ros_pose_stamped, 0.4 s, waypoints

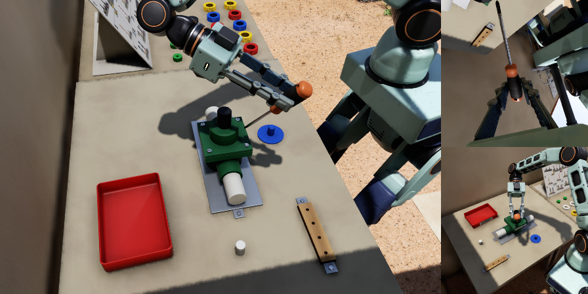R 388 55 257, -66 65 -38, -70 -71 0, 34. Base. Camera 726 516 717, -27 -62 -74, -92 40 1
pose: {position: {x: 0.3876, y: 0.0553, z: 0.2566}, orientation: {x: -0.769, y: 0.316, z: 0.514, w: 0.213}}
gripper: {position: 0.0338}
base: {forward: 0.0000, left: 0.0000, turn_left: 0.000}

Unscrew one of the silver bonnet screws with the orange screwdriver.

pose: {position: {x: 0.4031, y: 0.0459, z: 0.2516}, orientation: {x: -0.813, y: 0.336, z: 0.437, w: 0.185}}
gripper: {position: 0.0241}
base: {forward: -0.0001, left: 0.0001, turn_left: 0.000}
